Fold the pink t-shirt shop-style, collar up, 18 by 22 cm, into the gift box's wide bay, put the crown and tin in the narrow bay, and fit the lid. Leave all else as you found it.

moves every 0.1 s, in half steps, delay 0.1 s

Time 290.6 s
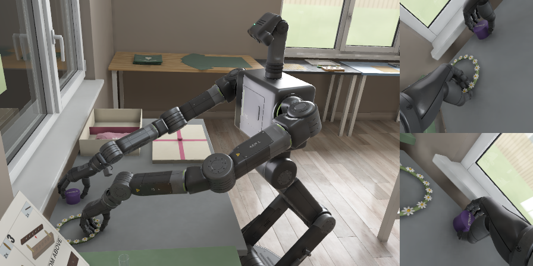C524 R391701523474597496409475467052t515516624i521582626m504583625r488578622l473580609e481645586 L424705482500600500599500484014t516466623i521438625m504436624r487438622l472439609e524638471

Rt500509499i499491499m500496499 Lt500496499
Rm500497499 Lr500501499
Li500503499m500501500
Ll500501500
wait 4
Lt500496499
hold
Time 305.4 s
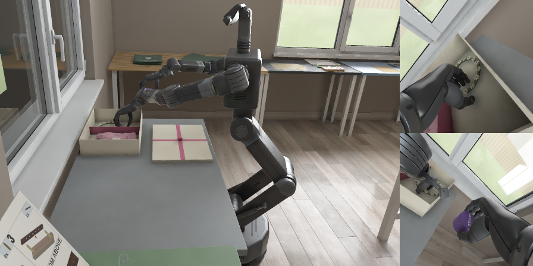C524 R432667751474597501405475483052t514515625i521580626m504582625r488576622l473579610e535635795 L402703701490599491599511504037t515481625i521430626m504430626r487430621l473428609e478636643

L500444496t500495500
L499430497t500493500e479466482
L499424497t500493500
L499422497
L499428497t500498499
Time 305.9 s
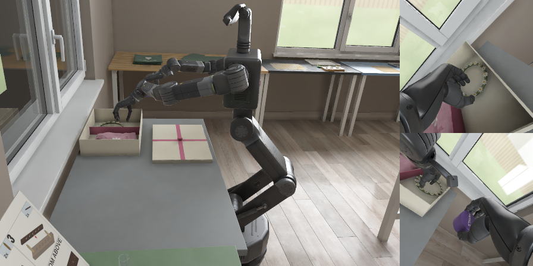C524 R432666751474597501405475483052t514515625i521580626m504582625r488576622l473579610e535635795 L402690701489599491599511504034t515478625i521430626m504430626r487430621l473428609e473631638

L499436497
L499450497
L500470496
hold
hold
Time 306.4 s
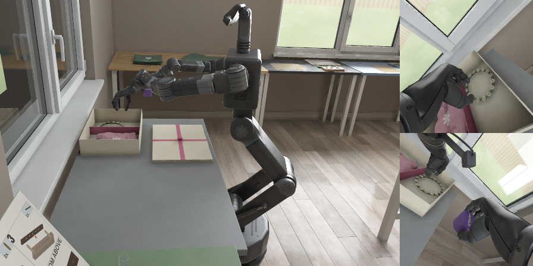C524 R432666751474597501405475483052t514515625i521580626m504582625r488576622l473579610e535635795 L402677701489599491599511504032t515476624i521430626m504430626r487430621l473428609e471625636

Rt502510499i500493499 L503498499
hold
L506494487500502500500
L510486467503504499500
L516478444505506498500e484496417
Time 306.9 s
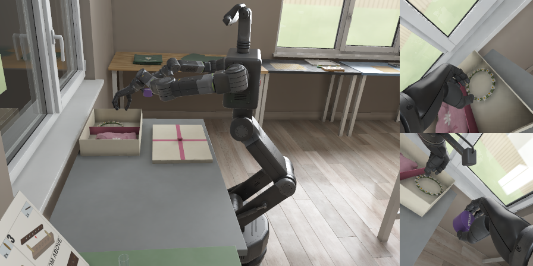C524 R432667751474597501405475483052t515515625i521580625m504582625r488576622l473579610e535635795 L402676699489599491599511503032t515476624i521430626m504430626r487430621l473428609e471625635

L522472429508508497500e485494400
L524470419506508496500e491494391
L529470414506510496500e498496390
R500498496 L529474412506508496500e505498393
R494496489500498500500 L529478412506508496500e512498396
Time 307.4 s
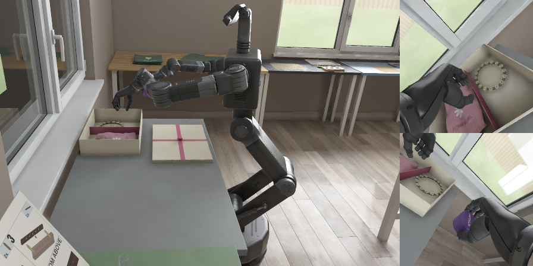C524 R432667751474597501405475483052t515515625i521580625m504582625r488576622l473579610e535635795 L407670682491600497600509497032t515476624i521430626m504430626r487430621l473428609e467624611

R484498476500496500500 L528488412504508495500e518500403
R474498460500494500500 L527492413503508497500e523498407
R462500446502494501500 L529494412502506496500e528496412
R454500434502494501500 L534496408500506496500e535494410
R448502425500496500500 L535496404499506497500e543494407
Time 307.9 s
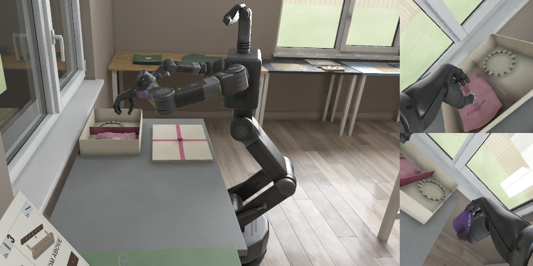C524 R426667743474597500405475480052t515515625i521580625m504582625r488576622l473579610e529637791 L414667661494600501599506491032t515476624i521430626m504430626r487430621l473428609e472624587

R442500418500496500500 L536496398499506497500e550492404
R440502413500496500500 L537498396501506498500e556488407
R434500410501494503500 L537496394501506498500
R433502410499494502500 L542498394499506497500
R434504412500494500500 L541496396499506497500
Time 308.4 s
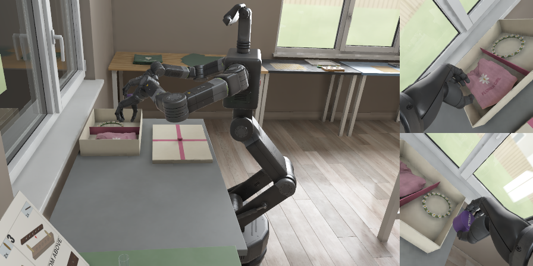C524 R410668722474597499406475476052t515515625i521580625m504582625r488576622l473579610e511641776 L422667635495600501599505486032t515476624i521430626m504430626r487430621l473428609e485621563

R436504416500496500500 L541496396499506497500
R440502422501496503500 L538496399499506497500
R448506429499496502500 L539498401499506497500
R454506441499494502500 L536498407501506498500
R462508457 L536496413501506498500
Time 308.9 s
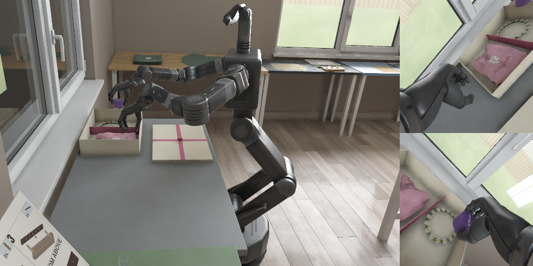C524 R395670703475597498407476472052t515515625i521580625m504582625r488576622l473579610e496639755 L431667610497600500598503481032t515476624i521430626m504430626r487430621l473428609e504616545

R472506470499496502500 L533494420499506497500
R481512483499496502500 L530496426499506497500
R488518493 L527498433499506497500
R493532501 L523498442499506497500
R495544502 L520498454499506497500
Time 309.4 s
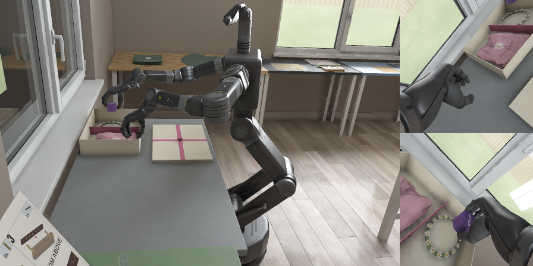C524 R389674696474597497408475469052t515515625i521580625m504582625r488576622l473579610e492638745 L439667590499600500597501475032t515476624i521430626m504430626r487430621l473428609e524608535

R497554503 L515496465501506498500
R497560501 L510496478501506498500
R498564499e501512478 L506498487
R497562501
R497554501 L504498500
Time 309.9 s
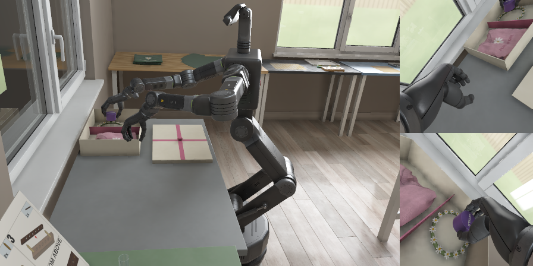C524 R388688696474597497408475469052t515515625i521580625m504582625r488576622l473579610e492641741 L441667584500600501596500472032t515476624i521430626m504430626r487430621l473428609e528606534

R499544502
R501530503
hold
L501496503
hold
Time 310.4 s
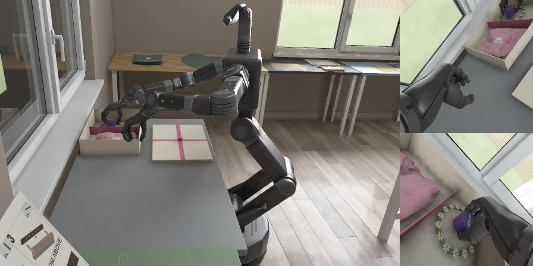C524 R387697696474597497408475469052t515515625i521580625m504582625r488576622l473579610e493643737 L441667584500600501596500472032t515476624i521430626m504430626r487430621l473428609e529606534

hold
hold
hold
L503498503
R501496503 L502498505
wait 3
R502500501
R502504501
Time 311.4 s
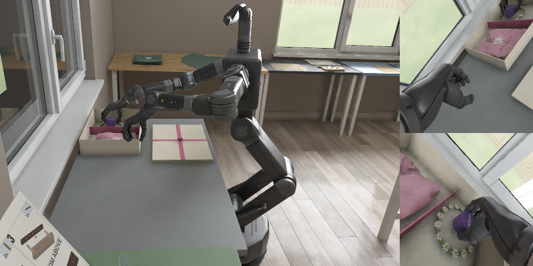C524 R387696697474597497408475469052t515515625i521580625m504582625r488576622l473579610e492643737 L441667584500600501596500472032t515476624i521430626m504430626r487430621l473428609e528606534

R502510501
R501512503
R501512503
R502510501
R503506499
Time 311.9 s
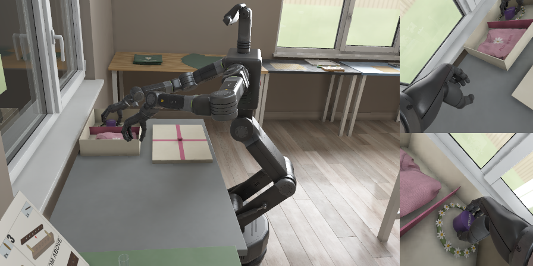C524 R387699697474597497408475469052t515515625i521580625m504582625r488576622l473579610e492644735 L441667584500600501596500472032t515476624i521430626m504430626r487430621l473428609e528606534

R502504501
hold
hold
hold
Rt500515498i500491499m500497500
Rt500518497i500489499
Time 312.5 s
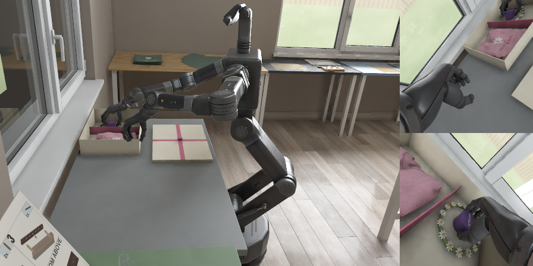C524 R387700697474597497408475469052t515515625i521581625m504582625r488576622l473579610e492644734 L441667584500600501596500472032t515476624i521430626m504430626r487430621l473428609e528606534

Rt500509499i500495500m500498500
Rt501499500i499500500m500500499
Ri499500500m500501500r500501500l500501500
Rt501498500i500501500m500501500r500502500l500502500
Rt500498500i500502500m500502500r500503500l500503500
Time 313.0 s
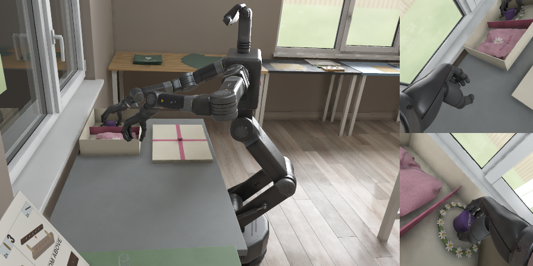C524 R387700697474597497408475469054t515514625i521582625m504583625r488577622l473579610e492644734 L441667584500600501596500472032t515476624i521430626m504430626r487430621l473428609e528606534

Rt500497500i500503500m500503500r500503500l500503500
Rt500496500i500504500m500504500r500504500l500503500
Rt500495500i500502500m500501500r500507500l500505500
Rt500497500m500499500l500505500
hold
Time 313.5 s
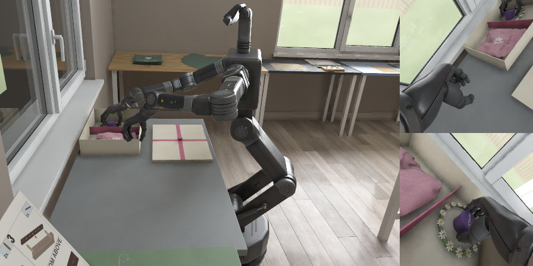C524 R387700697474597497408475469062t515510625i521586625m504587626r488582622l473584610e492644734 L441667584500600501596500472032t515476624i521430626m504430626r487430621l473428609e528606534

Rt500496500i500504500m500503500r500505500l501502500
Rl500503499
Rl500504499
hold
hold
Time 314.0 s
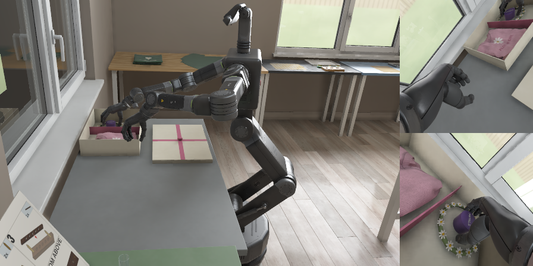C524 R387700697474597497408475469069t515505625i521589625m504589626r488589622l473588609e492644734 L441667584500600501596500472032t515476624i521430626m504430626r487430621l473428609e528606534

hold
R502492501
R502480501
R504462502
R506450502
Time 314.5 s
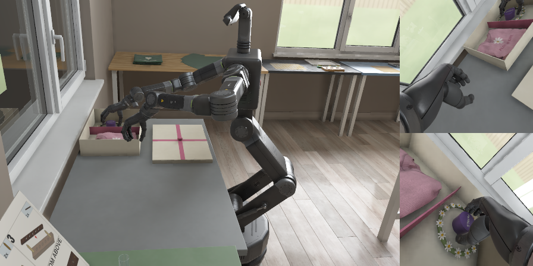C524 R387698697474597497408475469070t515505625i521589625m504589625r488590622l473592608e492644735 L441667584500600501596500472032t515476624i521430626m504430626r487430621l473428609e528606534

R507444503501498498500i500499500
R510442502502492496500
R513440499501488494500t500502500m500499500r500499500l500499500
R519440497501488494500t500507500i500497500m500498500
R523440497501488494500t500501500i500499500m500499500r500498500l500499500
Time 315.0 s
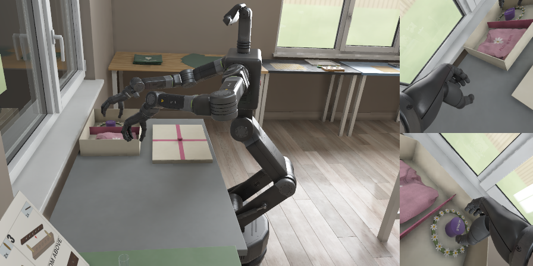C524 R389685696477597497409477464068t515505625i521589625m504589625r488589622l473590609e492641741 L441667584500600501596500472032t515476624i521430626m504430626r487430621l473428609e528606534

R525440498501486494500t500504500i500497500m500498500
R523446497501486494500t500499500i500499500l499502499
R519454497501488494500t500499500
R514470497501490494500l499502499e493478510
R508484501
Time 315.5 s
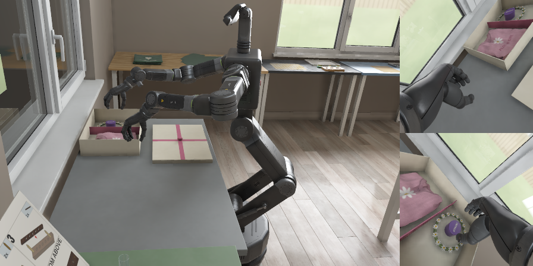C524 R394672695483598495413483454064t515508625i521586625m504587626r488588622l473586610e491635747 L441667584500600501596500472032t515476624i521430626m504430626r487430621l473428609e528606534

hold
R502498501l499502499
hold
R504498500r500499500l499504499
R522498494t500504500i500497500m500499500
R542500488501498498500t500501500i500499500r500498500
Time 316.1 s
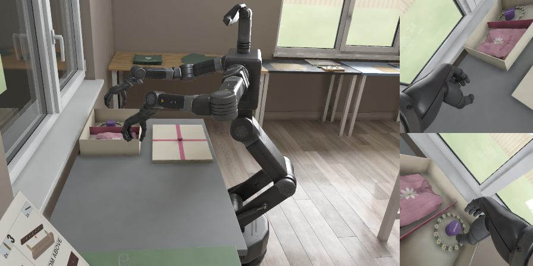C524 R394672695484599495413483453064t515507625i521586625m504587626r488588622l473584611e491634748 L441667584500600501596500472032t515476624i521430626m504430626r487430621l473428609e528606534

R559500480502498496500t500503500i500498500l500501499
R569500478502498494500t500500499i499500500m500499500l500499500
R577500473501498494500i499500500m500499500l500498500
R583500471i500499500r500499500l499503499
R588500468500496496500i501500500m500499500l499504498
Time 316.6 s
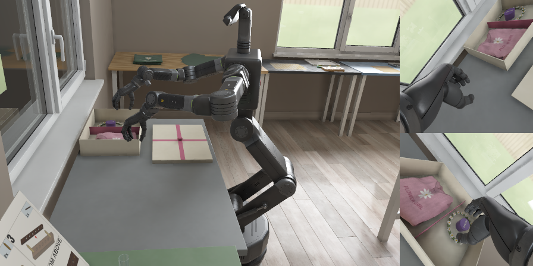C524 R408672690487599496414486452060t515510624i520584625m504585626r488586622l473583611e495638754 L441667584500600501596500472032t515476624i521430626m504430626r487430621l473428609e528606534

R591500467500496496500t500501501r500498500l499506498
R592502468501496494500i500499500m500498500l499503499
R591502467501498494500t500502501l499505499e515514511
R591502467501498494500t500505500i500498500l499501499e512512507
R585502470502498496500t500501500m500498500r500499500l499505499
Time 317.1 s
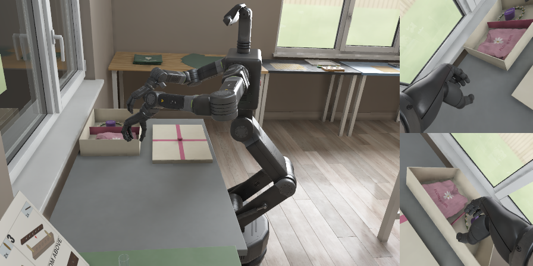C524 R430673681490599496414490450058t515510625i521583625m504584626r488584622l473584611e501644759 L441667584500600501596500472032t515476624i521430626m504430626r487430621l473428609e528606534

R580504472502498496500t500503500i500498500l500499499
R575504474501498494500t500499500i500499500r500498500l500500499
R568504475501498494500l500499499
R565508476t500499500l499502499
R562512477501498498500
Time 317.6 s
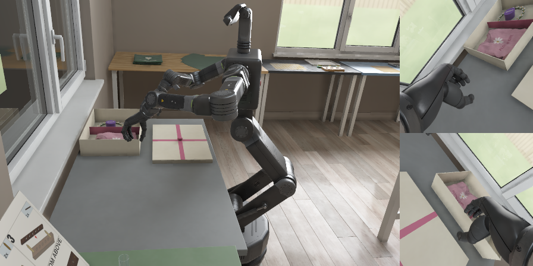C524 R449674674494600497415493449054t515512625i521582625m504582626r488582622l474581611e503648759 L441667584500600501596500472032t515476624i521430626m504430626r487430621l473428609e528606534

R562518477501498498500l499507498
R562522479502498496500t500501500i500499500m500499500l499503498
R562524479l499507498
R559526480502498496500l500497499e510518487
R557528479r500499500l499506498e508518486
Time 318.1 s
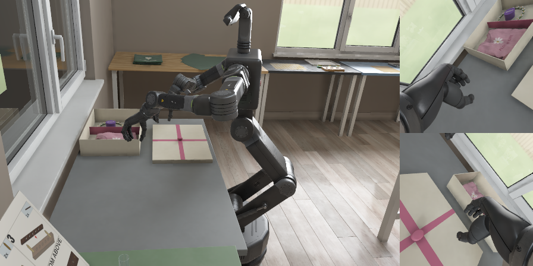C524 R466679667496600497415495447053t515513625i521581625m504581626r488582622l473583611e507655756 L441667584500600501596500472032t515476624i521430626m504430626r487430621l473428609e528606534

R554528480501498498500l500496499
R554530480503498499500l499504499
R549528482503498499500t500501500i500499500m500499500l499499499
R546528485502498496500t500500499i500499500r500499500l500500499
R541526485t500505500i500497500m500498500
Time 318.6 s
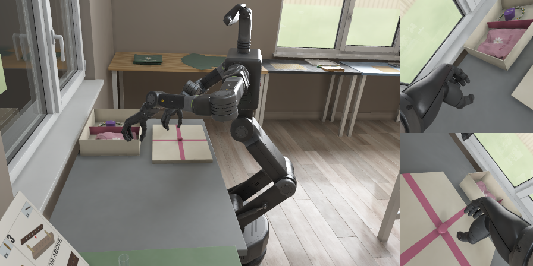C524 R477686663497600499416497446053t515513625i521581625m504581626r488581622l472584610e509659753 L441667584500600501596500472032t515476624i521430626m504430626r487430621l473428609e528606534

R539522486t500501500i500499500m500499500l500499500
R531518489501500498500
R526514491
R515508496501498498500
R507502499
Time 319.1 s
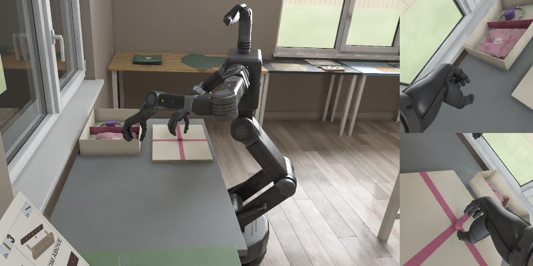C524 R486692659500600500416500446049t515515624i521579625m504579626r488580622l472582609e513664750 L441666584500600501596500472032t515476624i521430626m504430626r487430621l473428609e528606534

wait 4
R499500502
hold
R499500502
R499500502
hold
hold
R499504502t500503500i500498500m500499500r500498500l500499500
R499512502t500507499i500496499m500497499r500497500l500497500
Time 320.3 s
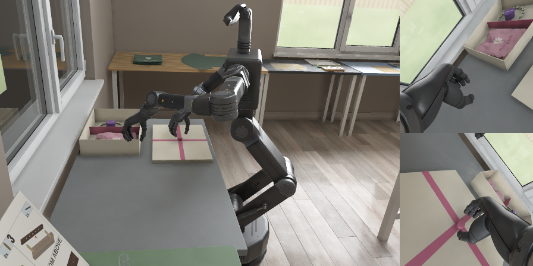C524 R487692659500600500417500445049t515515624i521579625m504579626r488580622l472582609e513664750 L441667584500600501596500472032t515476624i521430626m504430626r487430621l473428609e528606534

R501518503t500501500i500499500m500499500
R501522503t500505500i500497500m500497500r500497500l500497500
R502522501t500499500i500499500
R500520500t500503500m500499500r500497500l500498500
R499516502t500499500i500499500m500498500
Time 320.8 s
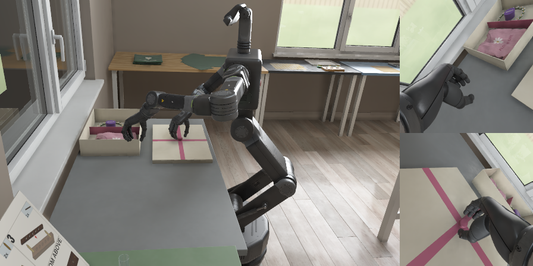C524 R487697659500600500417500445041t515520624i521575625m504576625r488576622l472578609e515665750 L441666584500600501596500472032t515476624i521430626m504430626r487430621l473428609e528606534

R499510502t500503500i500499500m500499500
R501506503t500507499i500496500m500498499
Rt500499500i500499500m500499500
Rt500497500
Rt500500501i500498500m500498500r500496499l500497500
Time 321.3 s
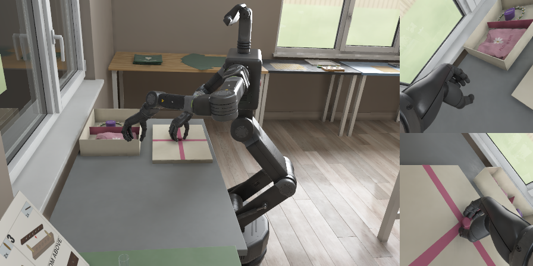C524 R487699659500600500417500445035t515524624i521573625m504574625r488574622l472577609e516666751 L441666584500600501596500472032t515476624i521430626m504430626r487430621l473428609e528606534

Rt500508500i500493500m500492500r500491499l500491500
Rt500511500i500489500m500488500r500487500l500487500
Rt500506499i500495500m500495500r500496500l500495500
Rt501511497i500496499m500499499r500497500l501497500
Rt502520493i499493497m500498498
